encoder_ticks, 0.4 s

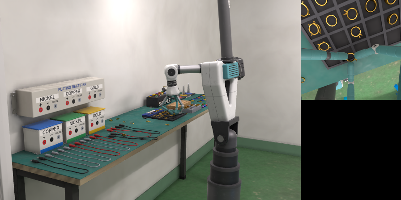R joints 86 67 -84 106 -96 94 -6, 467 -325 9, -7 -8 -99, -71 -70 11, 15, tips 0 -13 167, 13 7 168, -12 7 167. Torso joints 263. Base. Camera -594 1526 542, 55 -81 -19, -83 -56 0
3026,2813,1094,3255,952,3117,1982,15,0,-13,167,13,7,168,-12,7,167,263,0,0,2048

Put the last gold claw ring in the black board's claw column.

3009,2832,1091,3222,937,3098,1953,13,0,-12,167,12,7,168,-11,7,167,263,0,0,2048
